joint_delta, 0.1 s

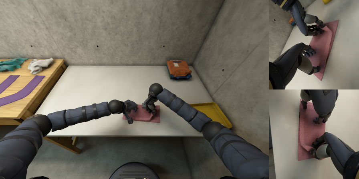R joints 39 22 -54 89 40 -92 -3, 481 -123 31, -29 -44 -85, 56 64 -53, 4, tips 15 36 125, 21 56 126, 4 55 126, -12 49 122, -27 51 109. L joints 48 31 -82 101 30 -51 29, 483 23 19, 7 6 -100, -67 74 0, 50, tips 15 -14 124, 21 -78 125, 4 -79 125, -12 -80 121, -28 -82 109. Torso joints 740. Base. Head 0 49. Camera 128 0 669, 66 0 -75, 0 -100 0

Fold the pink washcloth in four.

R498497502497496515498496t500503499i500499500m500499500r500500500l500500500 L499499499497500502499500t500500500i500498500m500499500r500500500l499500500 B500500500
